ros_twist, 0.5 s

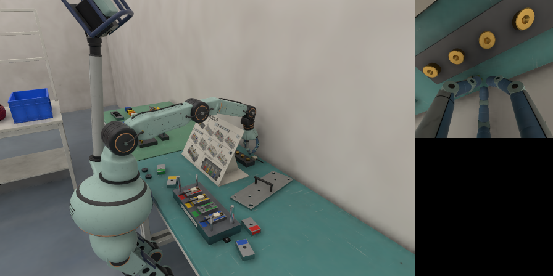R 718 94 42, 14 -1 -99, 82 55 11, 11, tips 0 -14 147, 12 7 146, -12 7 146. Base. Camera -212 -1094 765, 44 81 -39, 88 -48 -2

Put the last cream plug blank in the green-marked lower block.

twist: {linear: {x: 0.002, y: -0.001, z: -0.029}, angular: {x: 0.00, y: 0.00, z: 0.00}}
gripper: {position: 0.012}
thumb: {thumb_x: 0.000, thumb_y: 0.000, thumb_z: 0.000}
index: {index_x: 0.000, index_y: 0.000, index_z: 0.000}
middle: {middle_x: 0.000, middle_y: 0.000, middle_z: 0.000}
cmd_vel: {linear: {x: 0.000, y: 0.000}, angular: {z: 0.000}}
